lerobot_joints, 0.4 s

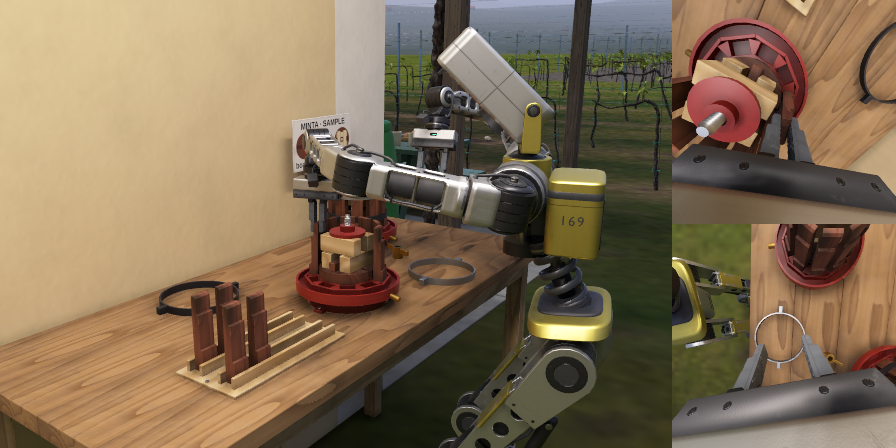R joints 138 68 -106 126 -50 87 150, 300 -195 272, 1 32 -95, 100 0 1, 48. L joints 101 15 -92 70 -81 95 -32, 517 55 178, 1 1 -100, 100 4 1, 11. Torso joints 351. Base. Camera -100 1476 598, 36 -90 -26, -93 -37 -1
{"right_j1.pos": 137.9, "right_j2.pos": 68.0, "right_j3.pos": -106.1, "right_j4.pos": 126.2, "right_j5.pos": -49.8, "right_j6.pos": 86.6, "right_j7.pos": 149.9, "right_grip.pos": 44, "left_j1.pos": 100.9, "left_j2.pos": 15.0, "left_j3.pos": -91.6, "left_j4.pos": 70.3, "left_j5.pos": -80.9, "left_j6.pos": 94.7, "left_j7.pos": -32.1, "left_grip.pos": 10, "t1.pos": 350.8, "forward.pos": 0.0, "left.pos": 0.0, "turn_left.pos": 0.0}

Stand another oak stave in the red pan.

{"right_j1.pos": 137.9, "right_j2.pos": 68.0, "right_j3.pos": -106.1, "right_j4.pos": 126.2, "right_j5.pos": -49.8, "right_j6.pos": 86.6, "right_j7.pos": 149.9, "right_grip.pos": 44, "left_j1.pos": 101.0, "left_j2.pos": 15.0, "left_j3.pos": -91.6, "left_j4.pos": 70.3, "left_j5.pos": -80.9, "left_j6.pos": 94.7, "left_j7.pos": -32.1, "left_grip.pos": 21, "t1.pos": 350.7, "forward.pos": 0.0, "left.pos": 0.0, "turn_left.pos": 0.0}
